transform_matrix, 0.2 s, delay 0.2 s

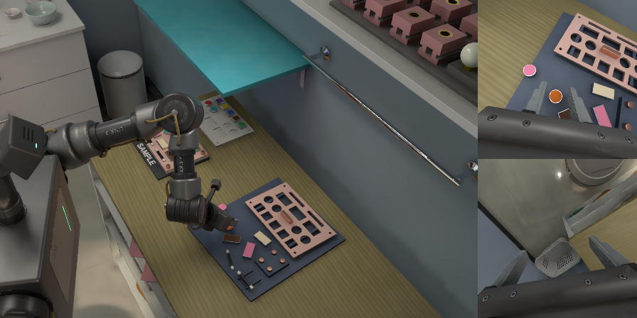R 416 -451 257, 0 0 -100, 0 100 0, 110. L 538 220 54, 50 43 -75, 65 -76 0, 38. Base. Camera 421 -803 1289, 10 71 -69, 99 -14 0
right matrix: -1.000 0.001 0.000 0.416 0.001 1.000 0.000 -0.451 0.000 0.000 -1.000 0.257; gripper: 0.110
left matrix: 0.566 0.654 0.501 0.538 0.490 -0.756 0.434 0.220 0.663 0.000 -0.749 0.054; gripper: 0.038
base: 0.000 0.000 0.000

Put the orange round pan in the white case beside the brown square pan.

right matrix: -1.000 0.000 0.000 0.417 0.000 1.000 0.000 -0.451 0.000 0.000 -1.000 0.257
left matrix: 0.563 0.659 0.499 0.538 0.494 -0.753 0.435 0.218 0.662 0.002 -0.749 0.053
